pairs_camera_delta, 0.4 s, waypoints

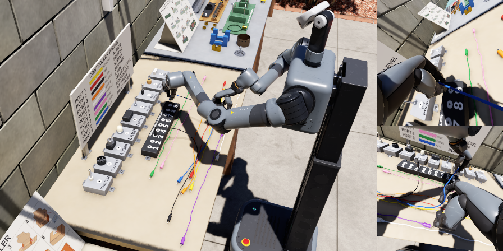R 149 -62 1942, -11 92 38, -89 -26 38, 11, tips 18 28 108, 26 66 109, 6 44 74, -13 40 66. L -89 -152 2067, -8 68 73, 25 72 -65, 3, tips 18 -33 124, 24 -52 123, 6 -53 124, -14 -43 56. Base. Camera 1361, 3 -75 -66

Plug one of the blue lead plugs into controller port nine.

R: position x=+24 y=+38 z=+30 rotation rx=+13.4 ry=+7.9 rz=+2.3 grip=-2 thumb thumb_x=+0 thumb_y=+0 thumb_z=+0 index index_x=+0 index_y=-4 index_z=+0 middle middle_x=+0 middle_y=+0 middle_z=+0 ring ring_x=+0 ring_y=+1 ring_z=-1 | L: position x=-1 y=+10 z=+9 rotation rx=-0.1 ry=+0.0 rz=+0.0 grip=-3 thumb thumb_x=+1 thumb_y=-20 thumb_z=-7 index index_x=-1 index_y=+7 index_z=-3 middle middle_x=+0 middle_y=+8 middle_z=-4 ring ring_x=+0 ring_y=+1 ring_z=+1
